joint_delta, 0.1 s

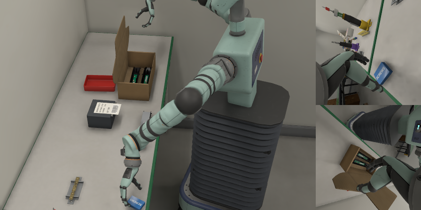R joints 78 61 -46 76 147 -105 -108, 590 -211 263, 60 42 -68, -79 41 -45, 51, tips 13 8 105, 18 72 106, 4 72 105. L joints 60 112 -102 101 78 -71 119, 228 689 53, -37 6 -93, -15 -99 0, 75, tips 13 5 105, 17 -83 105, 3 -83 106. Torso joints 232. Base. Camera -206 1516 1270, 29 -71 -64, -93 -38 0

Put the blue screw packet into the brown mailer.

R500500500501500500500501t500500500i500500500 L495494497497494506506499t500499500i500501500m500501500 B500500500
